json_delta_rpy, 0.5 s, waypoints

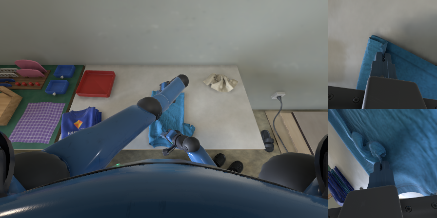R 326 3 27, 43 55 -72, -44 -57 -69, 2. L 614 37 24, 16 61 -78, 8 -79 -60, 2. Base. Camera 95 0 785, 47 0 -88, 1 -100 0

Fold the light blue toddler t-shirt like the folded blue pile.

{"right": {"position": {"x": -3.9, "y": -5.8, "z": 8.5}, "grip": 0.19}, "left": {"position": {"x": -0.3, "y": -6.5, "z": 7.4}, "grip": 0.19}, "base": {"forward": 0.3, "left": 0.4, "turn_left": 0.0}}
